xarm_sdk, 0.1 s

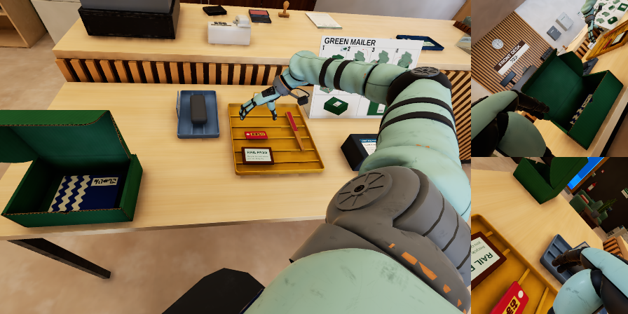R 459 -495 878, 0 1 -100, 60 80 1, 81, tips 13 -16 100, 18 95 101, 4 95 103. L 431 301 984, 23 -32 -92, -53 75 -40, 81, tips 13 10 103, 17 -89 104, 3 -89 105. Base. Head -41 46. Camera 120 -53 1356, 42 -45 -79, -64 -76 9
right.set_servo_cartesian([458.8, -494.6, 877.6, 179.4, -0.1, 143.4])
right.set_gripper_position(850)
right.move_thumb(13.0, -16.5, 100.5)
right.move_index(17.9, 94.6, 100.8)
right.move_middle(3.7, 95.1, 102.5)
left.set_servo_cartesian([430.8, 300.8, 983.8, -156.7, 0.2, -144.9])
left.set_gripper_position(850)
left.move_thumb(12.5, 10.5, 103.2)
left.move_index(17.4, -89.3, 104.1)
left.move_middle(3.1, -89.3, 105.5)
base.move(0.0, 0.0, 0.0)
head.move(-40.5, 46.4)

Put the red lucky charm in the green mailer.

right.set_servo_cartesian([460.5, -505.0, 855.1, 180.1, -0.2, 145.4])
right.move_thumb(13.0, -16.7, 100.0)
right.move_index(18.0, 94.8, 100.8)
right.move_middle(3.7, 95.5, 102.3)
left.set_servo_cartesian([431.2, 300.6, 983.5, -156.7, 0.1, -144.9])
left.move_thumb(12.6, 10.7, 103.4)
left.move_middle(3.2, -89.5, 105.4)
